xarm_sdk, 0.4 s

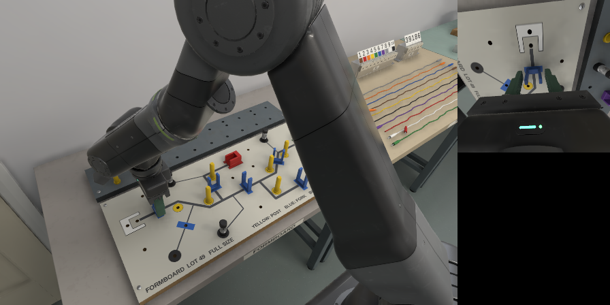R 532 220 31, 0 0 -100, 100 0 0, 46. Base. Camera 100 306 591, 60 -41 -69, -55 -83 2
arm.set_servo_cartesian([531.8, 220.1, 30.7, -180.0, 0.0, 89.8])
arm.set_gripper_position(356)
base.move(0.0, 0.0, 0.0)

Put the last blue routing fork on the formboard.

arm.set_servo_cartesian([535.0, 222.2, 80.4, -180.0, 0.0, 89.8])
base.move(0.1, -0.1, 0.0)
